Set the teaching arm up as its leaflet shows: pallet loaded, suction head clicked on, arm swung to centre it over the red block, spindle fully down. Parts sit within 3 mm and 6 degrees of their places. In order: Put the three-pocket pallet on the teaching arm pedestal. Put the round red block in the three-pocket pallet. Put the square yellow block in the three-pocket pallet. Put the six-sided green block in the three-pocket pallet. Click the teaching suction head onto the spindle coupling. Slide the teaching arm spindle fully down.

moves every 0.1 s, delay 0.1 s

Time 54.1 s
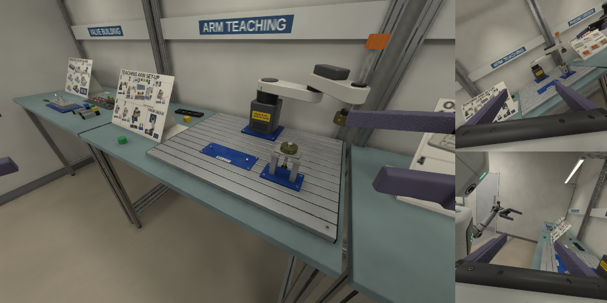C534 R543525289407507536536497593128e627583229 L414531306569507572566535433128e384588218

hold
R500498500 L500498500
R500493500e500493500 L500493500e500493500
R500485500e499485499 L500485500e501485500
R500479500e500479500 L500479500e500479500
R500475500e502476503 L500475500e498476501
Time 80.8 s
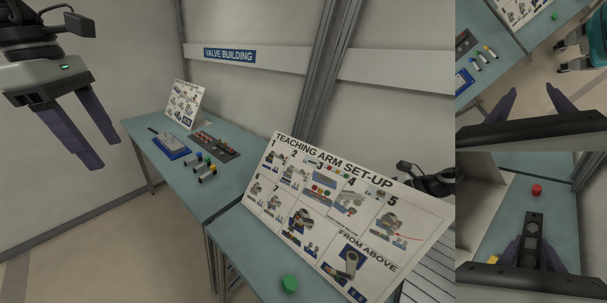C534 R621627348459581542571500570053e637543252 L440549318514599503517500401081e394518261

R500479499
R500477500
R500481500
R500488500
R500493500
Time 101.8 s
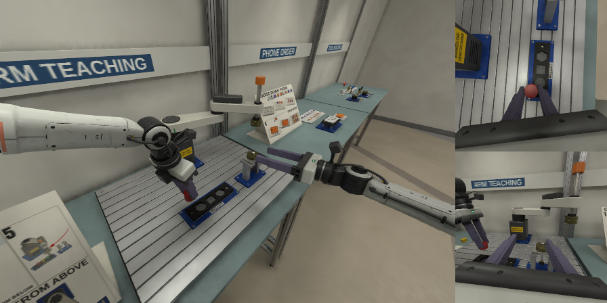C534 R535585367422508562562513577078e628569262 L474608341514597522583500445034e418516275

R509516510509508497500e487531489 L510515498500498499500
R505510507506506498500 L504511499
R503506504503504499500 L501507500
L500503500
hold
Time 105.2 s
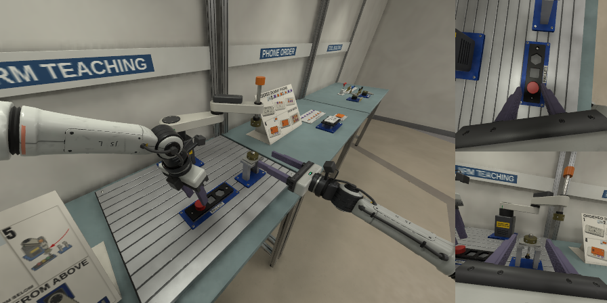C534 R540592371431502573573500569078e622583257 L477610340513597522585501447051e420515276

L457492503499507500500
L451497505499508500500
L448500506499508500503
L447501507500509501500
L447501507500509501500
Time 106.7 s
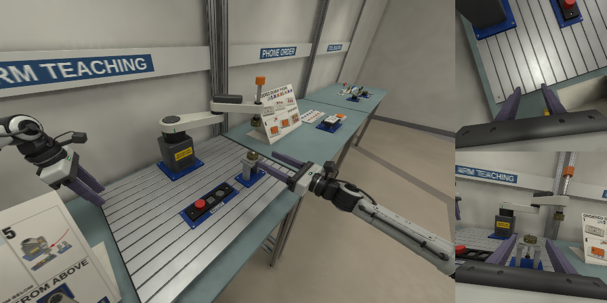C534 R540592371431502573573500569078e622583257 L398607337520597513553500415054e385528255

L472506464502504497500
L479509464502503497500
L486512470501502497500
L491514479
L496514489500500499500
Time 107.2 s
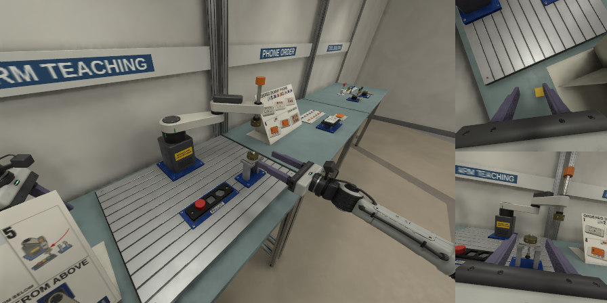C534 R540592371431502572572500569078e622583257 L383611320526595514547500412062e373532237

L499511495
hold
L500501500
hold
hold
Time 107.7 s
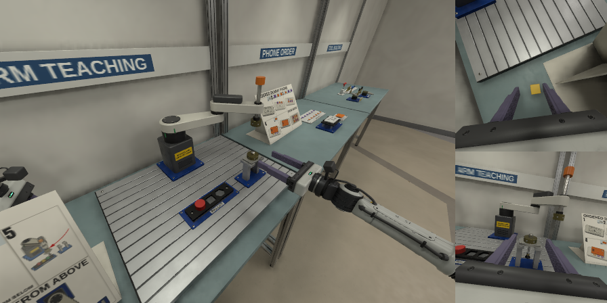C534 R540592371431502573573500569078e622583257 L382615317527595514547500412062e372534234

hold
L501503499500500500497
L502506497500500500491
L502510496
L502514495500499500488
L502516496e500501499
L502516497
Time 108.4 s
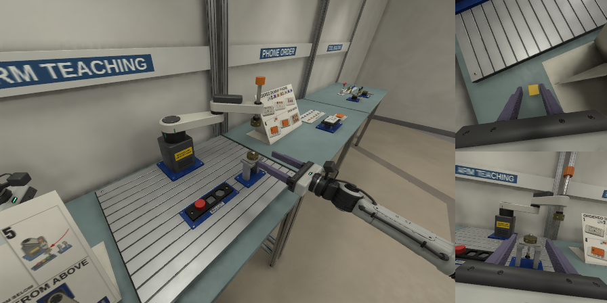C534 R540592371431502573573500569078e622583257 L383620315527595515547500412046e371535233

L501513499
L500511499500500500497
L500507499
L500504500
hold
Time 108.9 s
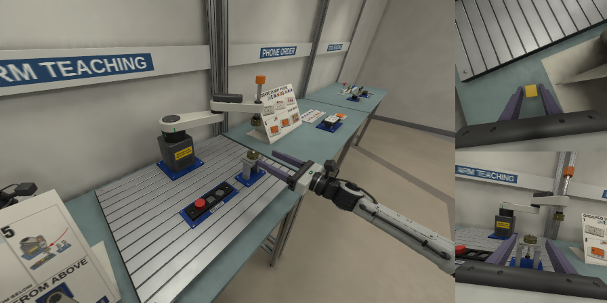C534 R540591371431502573573500569078e622582257 L384625314527595514548500412043e372536234

hold
hold
L500500500500500500460
L500500500500500500460
L500500500500500500460
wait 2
L500500500500500500490
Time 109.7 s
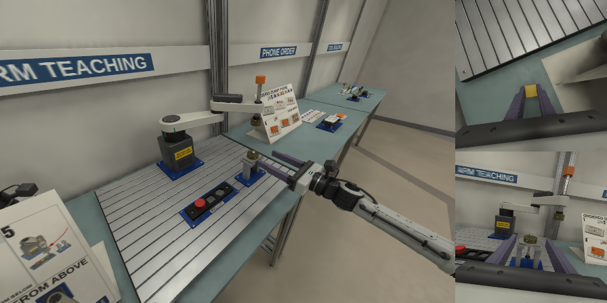C534 R540591371431502573573500569078e622582257 L384626314527595515548500412029e372536234

L500498501500500500490
L499493501500500500490
L498485503
L498477505
L501472511
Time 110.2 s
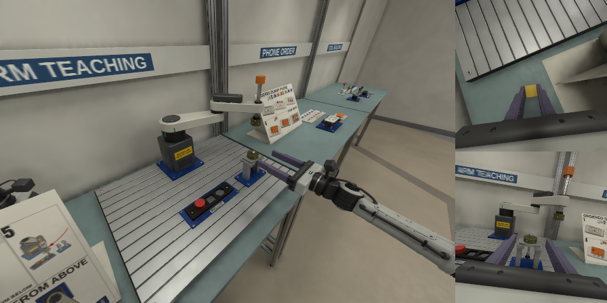C534 R540591371431502573573500569078e622582257 L383621315527595515548500412029e372535234

L506470518
L514472526499500501500
L521476533499500503500
L527482535498499504500
L532485533498499504500
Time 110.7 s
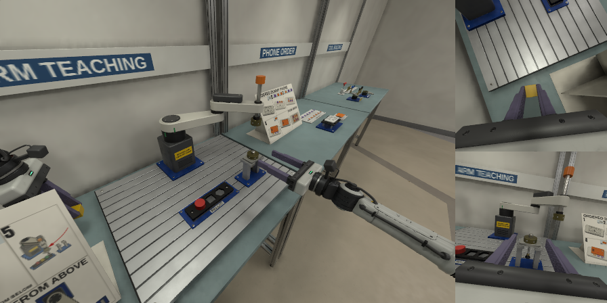C534 R540591371431502573573500569078e622582257 L390607328524596513548500412029e377530243

L537488528497498505500e525488533
L541491524497497506500e527486530
L544495519497496506500e528487528
L546497515497496506500
L549498512498496504500
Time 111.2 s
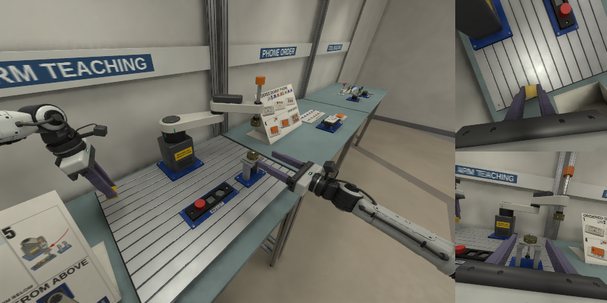C534 R540592371431502573573500569078e622583257 L412603341514599508553500415029e391524261

L551500509500496501500
L552502507502496499500
L553503505502496497500
L553504504503496496500
L553505504503496496500
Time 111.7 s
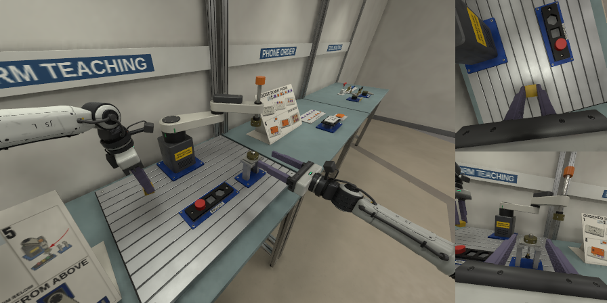C534 R540592371431502573573500569078e622583257 L441603345513599510559501419029e403521270

L553504504503496496500e520497511
L554504504503496496500e522497511
L554504504504496496500e523498511
L553504504503496496500e525501511
L549506504503497496500e524503510
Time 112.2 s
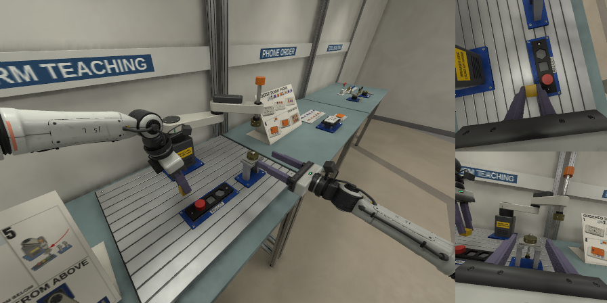C534 R540592371431502573573500569078e622583257 L470606347518597517565501424029e415521276

L543509504503497496500e523505510
L533513503502498497500
L521515502502499498500
L510515501501499499500
L504511500
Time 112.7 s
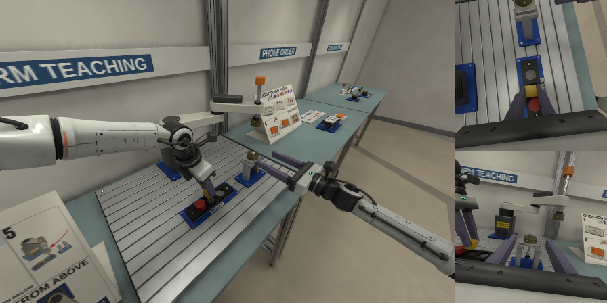C534 R540592371431502573573500569078e622583257 L488612348522595521568500427029e426524280

L500506500
hold
hold
L500500500
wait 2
L500501500
L500503500
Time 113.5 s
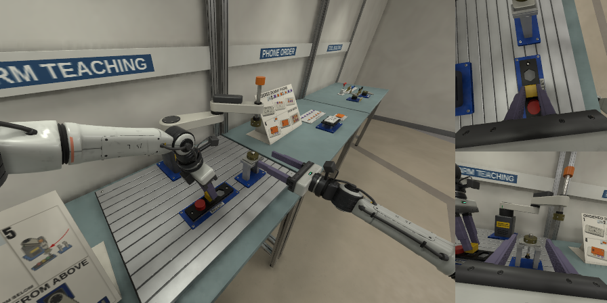C534 R540592371431502573573500569078e622583257 L489615348522595521569500427029e427526281

L500506500500499500500
L500507500
L500508500
L500507500
L500505500
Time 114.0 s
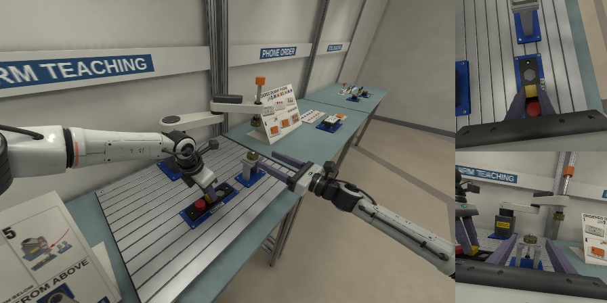C534 R540592371431502573573500569078e622583257 L489618348522595521569500428029e427527281

L500503500
L500502500
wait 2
L500502500500500500510
L500502500500500500506
hold
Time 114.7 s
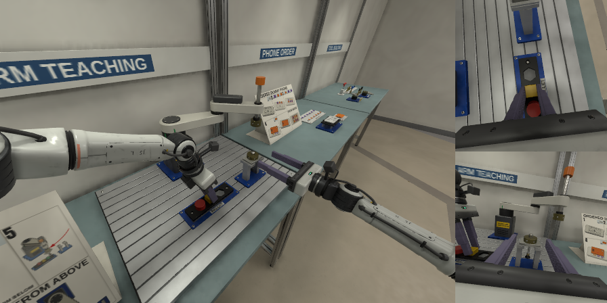C534 R540592371431502573573500569078e622583257 L489619348522595521569500428033e427528281

hold
hold
hold
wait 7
L501500500500500500503
L501498500
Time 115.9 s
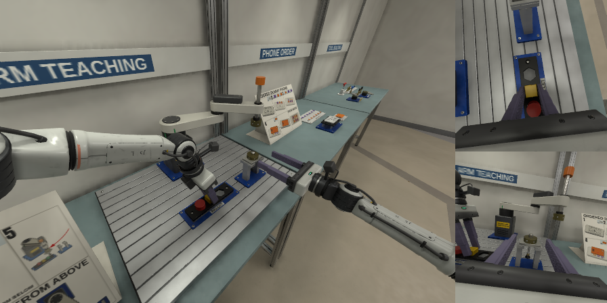C534 R540592371431502573573500569078e622583257 L489620348522595521569500428035e427528281

L500494500
L499487499500500500506
L497479498
L494474492500501499504
L489474484
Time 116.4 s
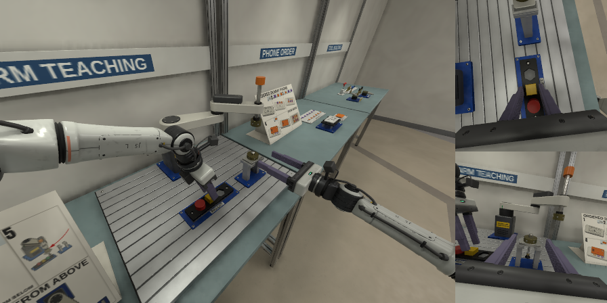C534 R540592371431502573573500569078e622583257 L488613347522595522569500428045e426525280

L484479474501503498503
L479488465502505498500
L475496459501505497500e460483474
L474500456501506496500e459489471
L474502454501506497500
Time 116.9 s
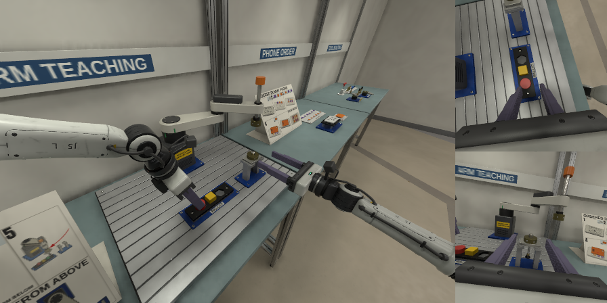C534 R540592371431502572572500569078e622583257 L477605330528593523564499423048e409514270

L474503453501506497500
L474502453501507496503
L474502453501507496500e455517457
L473503454501506497504e457523453
L473503454501506497500e461529447
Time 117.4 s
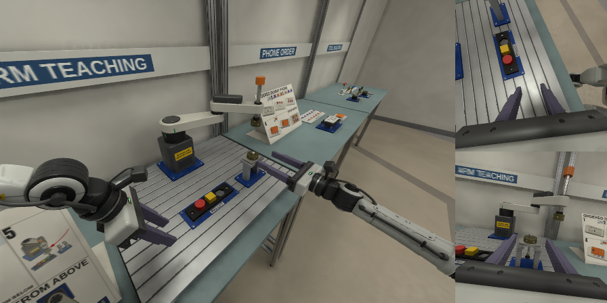C534 R540592371431502572572500569078e622583257 L463606305537590522554498416052e385516250

L474503453501506497500e466531441
L473503453501506497500e472534434
L472503453501507497500e481534430
L472503454501507497503
L473503453501506497500
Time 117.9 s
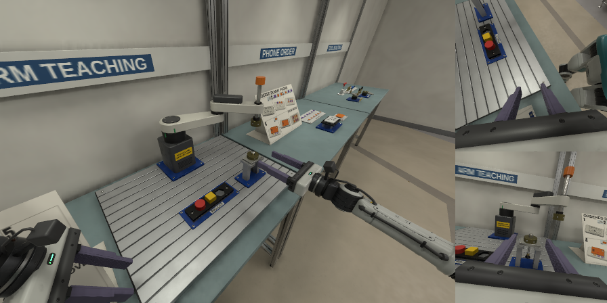C534 R540592371431502572572500569078e622583257 L448607280545586521544499410055e367533216

L473503453501506497500
L473502453501507497500
L474502452501507497500e531533430
L474504453500507497500e535528438
L475506456500506497503e537521448
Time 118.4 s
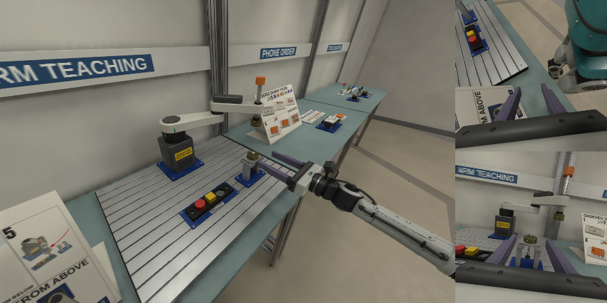C534 R540592371431502572572500569078e622583257 L434607255553582519534500406055e375551173

L478509463500505498500e532512462
L484513472500504498500
L489514482499503499500
L494512491499502500503
L498508497
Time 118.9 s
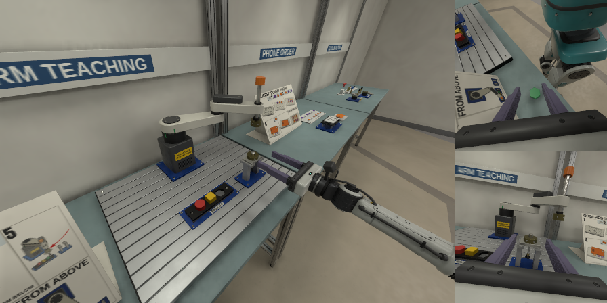C534 R540592371431502573573500569078e622583257 L425613240558580517527501404058e390558153

L499504499
hold
hold
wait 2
L502503500
L504506500500500500496
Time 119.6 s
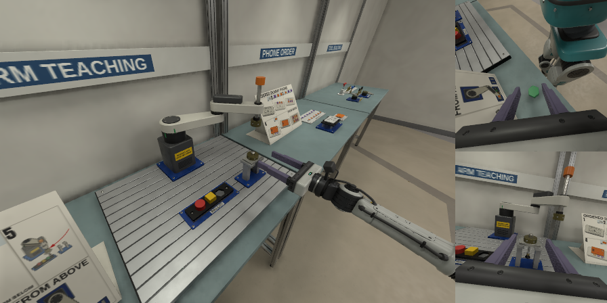C534 R540592371431502573573500569078e622583257 L425615239558580516526500404058e390558153

L505510499
L505513499500501500492e500503501
L505515499
L504516500500500500491
L502514500500500500500
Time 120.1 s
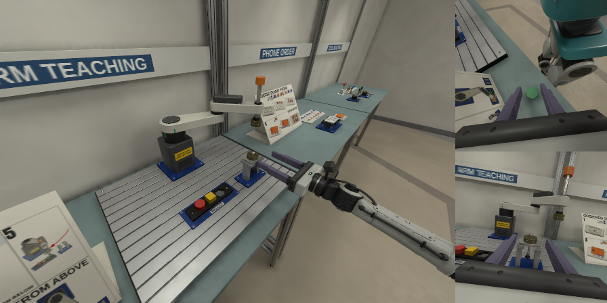C534 R540592371431502573573500569078e622583257 L427622239558580515525500403047e390558154

L500511500
L500507499
L500504500
hold
hold
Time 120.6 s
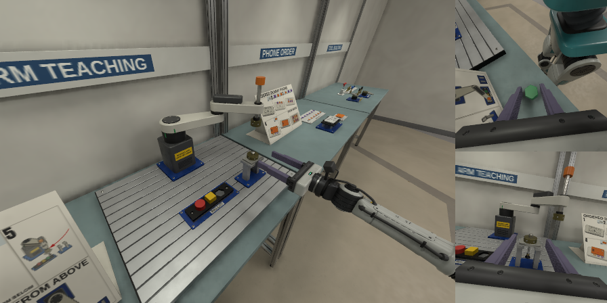C534 R540592371431502573573500569078e622583257 L428626239558580515525500403047e389558154

hold
L500500500500500500460
L500500500500500500460
L500500500500500500460
hold
L500500500500500500461
hold
L500497500
L500493500
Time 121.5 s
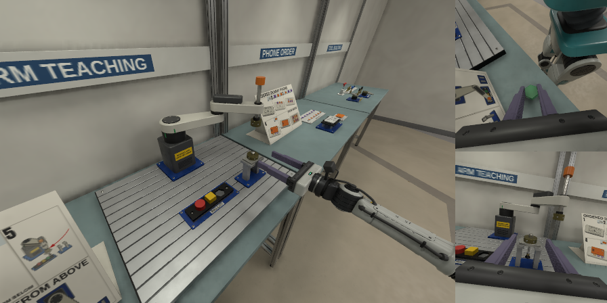C534 R540592371431502573573500569078e622583257 L428626239558580515525500403032e389558155

L501485501e502502498
L502477502e501501500
L505474509500499500500e495500505
L511476518500498500500e486498515
L517482529500497500500e476496526
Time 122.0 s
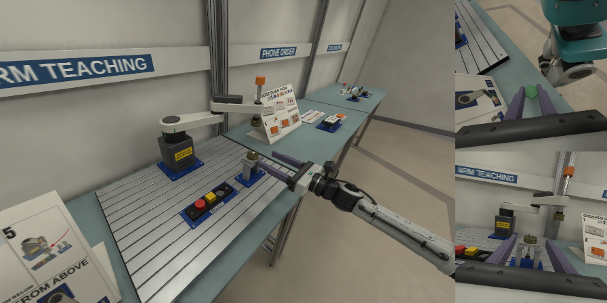C534 R540592371431502573573500569078e622583257 L429617241557580516526500403032e389558155

L522490538500495499500e467485540
L525495544500494499500e462472553
L527497547501494499500e465467562
L528498548501494500500
L527498548501494500500
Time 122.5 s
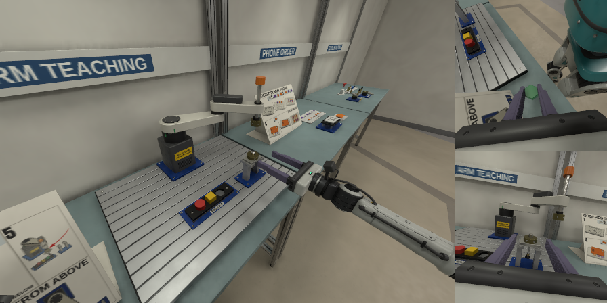C534 R540592371431502573573500569078e622583257 L441611261556581519534499406032e371547180

L527498548501493500500
L527498548501493499500
L527497548502494499500
L527497548502494500500
L527498548501494500500
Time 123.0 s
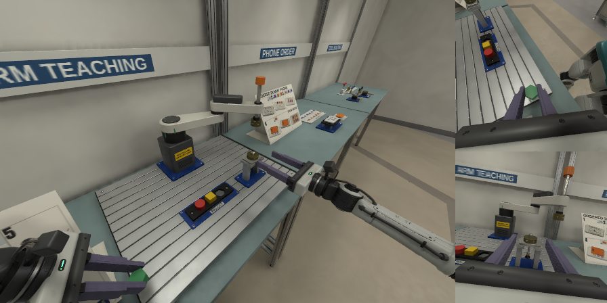C534 R540592371431502573573500569078e622583257 L456610286554580526544499410032e368536219

L527498549501494500500
L527498549501493500500
L526498548501493500500
L526497549501494500500e530495544
L526497549501494499500e530496539
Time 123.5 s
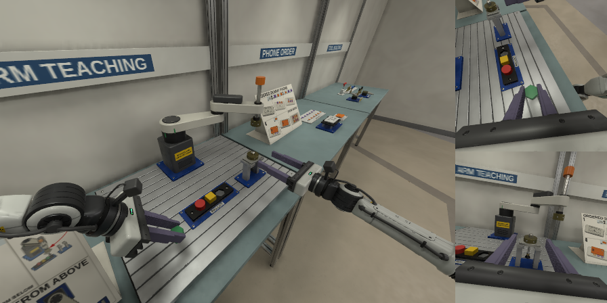C534 R540592371431502573573500569078e622583257 L472609312550581532554500416032e380532249

L526498549501494500500
L526498548501494500500
L526498549501493500500
L525498549501493500500
L524500546501494500500
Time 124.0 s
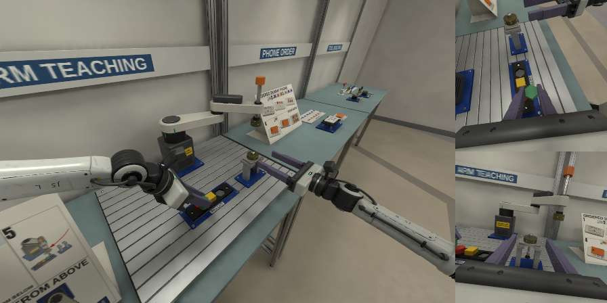C534 R540592371431502573573500569078e622583257 L487607338547581536563499422032e399532269

L521504540501495500500
L515509531501496500500
L509514521501497500500
L503514512
L500512505
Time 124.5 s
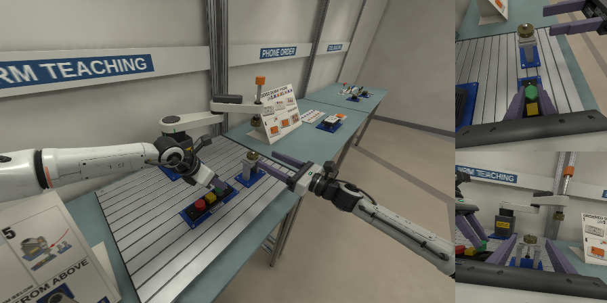C534 R540592371431502573573500569078e622583257 L498610356544580540569499427032e416537279

L499507501
hold
hold
hold
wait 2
L500502501
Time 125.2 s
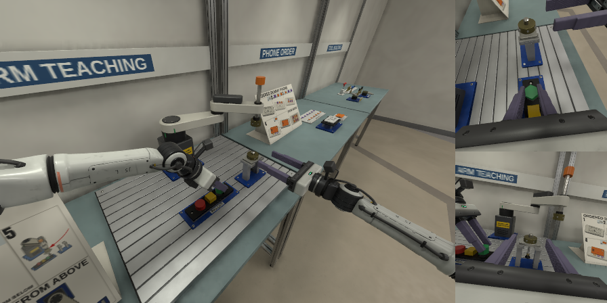C534 R540592371431502573573500569078e622583257 L498614357544580541569500427032e417539279

L500503501
L500505500500499500500
L500507500
L500508499
L499508500
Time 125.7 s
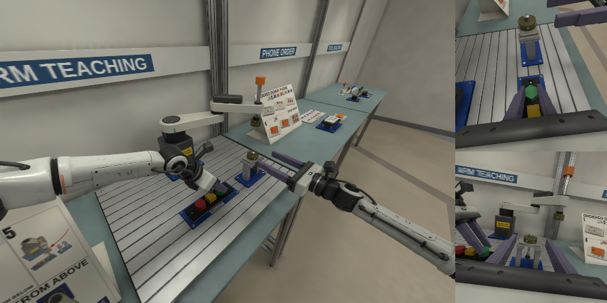C534 R540592371431502573573500569078e622583257 L498616357543580541569500428032e417540279

L500506500
L500503500
hold
hold
R497501503 L500502500500500500510
R494502506 L500502500500500500508
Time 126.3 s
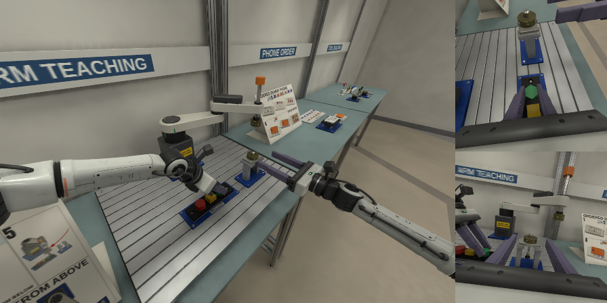C534 R540592371431502573573500569078e622583257 L498618357543580542570500428032e417542279

R490503511
R486504515
R481506519
R479506522 L500499500
R480506522 L500497500
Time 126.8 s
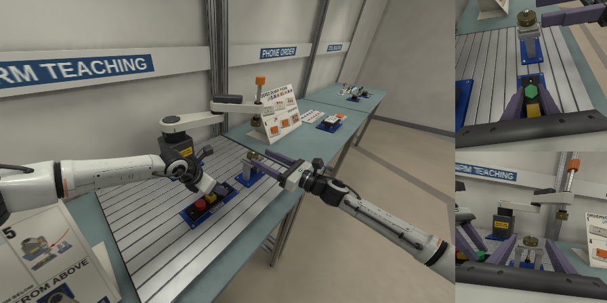C534 R533594378431501572572500569078e616585264 L498619357543580542570500428040e417542279

R483505518 L500493500500500500503
R488504513 L500486499e498489499
R492503509 L498479498500500500507e496484498
R495502504 L497475497
R498502502500500500460 L497475497
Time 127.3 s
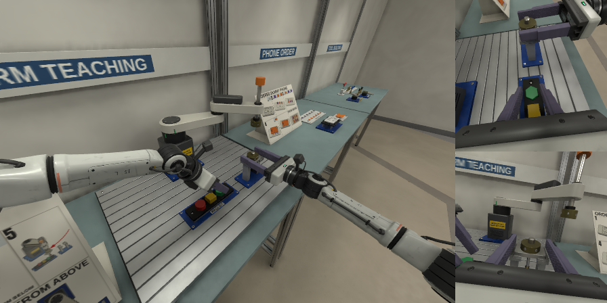C534 R525597387431501572572500569078e608588273 L497613357543580542570500428047e416538279

R500500501500500500460 L498479497
R500500500500500500460 L497487498
L499494499
R500500500500500500460 L500498500500500500503
R500500500500500500490
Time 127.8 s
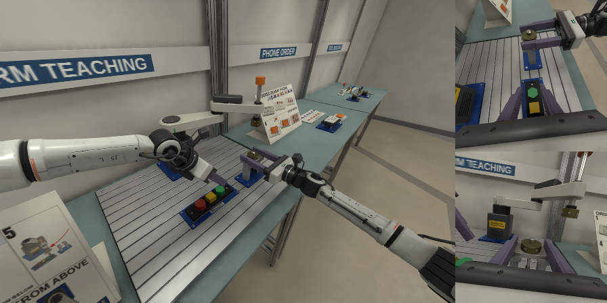C534 R525597388431501572572500569070e607588273 L496604356543580542570500428047e414532278

R500500500500500500490
R500500500500500500490
hold
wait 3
R500498500 L498495497500499500500
R499494501 L496488494500498500500
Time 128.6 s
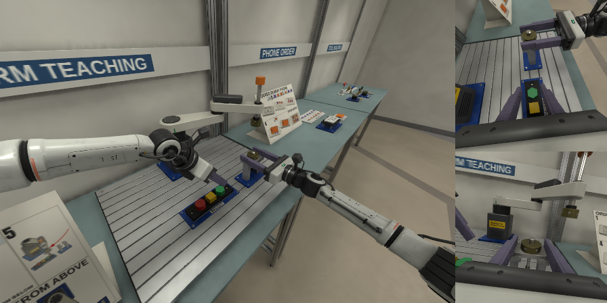C534 R524597388431501572572500569070e607588273 L496604356543580542570500428050e414532277

R495487505 L493477489501496500500
R490483511 L491467484501495500503
R485477520501501501500 L488459481501494499500
R488482525500502500500 L486455479501493499500
R497485529 L486452477501493499500e484468478
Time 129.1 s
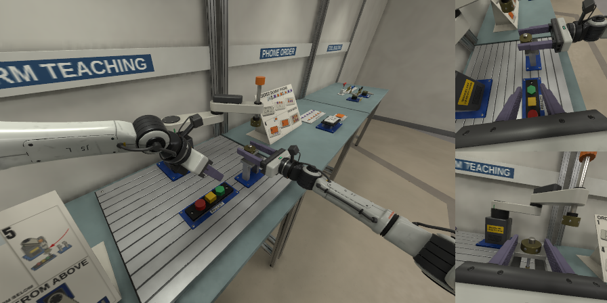C534 R521591392431501573573500569070e606584279 L492589349540579546575501434050e407522272

R506489532500502500500 L487452476500493499500e485469476
R514493535 L487453477500492499500
R520496536499502500500 L487452477501492500503
R522497533500502499500 L487452477501493500500
R519498528500502499500 L487452476500493499500
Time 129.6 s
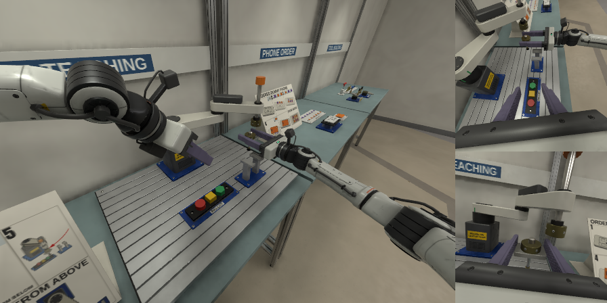C534 R525585410433501574574501567070e597578290 L484563336534577554584501446056e398506259

R513498520500502500500 L486452476500493499500e492479474
R508499512 L486452477501493499503e495479473
R504499506 L486452477501492499500
L487453477501492500500
L488457479500493500500
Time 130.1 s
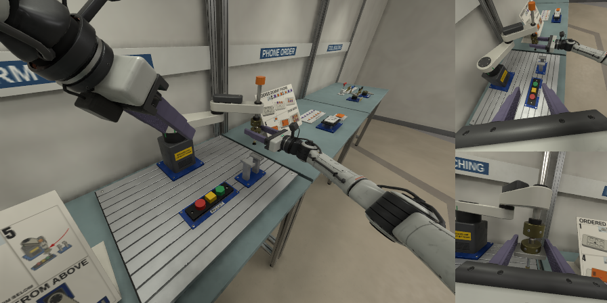C534 R531585420435502576576500565070e590574296 L476537324528575560591500458059e394495244

L489463482500495500500
L492473487500496499500
L495484492
L498493497500499500500
hold
